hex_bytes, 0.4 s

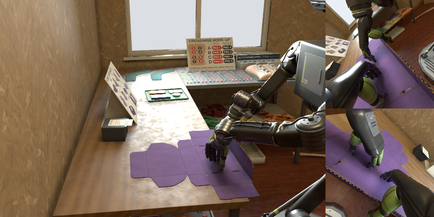R 268 659 1241, 19 98 2, -97 19 -11, 96, tips 15 -8 123, 21 106 124, 4 109 124, -13 107 122, -28 104 102. L 219 670 1126, -1 100 0, 10 0 -99, 53, tips 14 -14 124, 20 -82 125, 4 -81 125, -12 -82 122, -27 -84 109. Base. Camera 1447, -1 36 93, 100 2 0

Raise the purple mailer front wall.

7FE8138058008008000008008008008008008007FF7F08068008008008008008008319A75498C88C95EE5B882C84480180C7D38008007F98008007F38008007F3800800800800
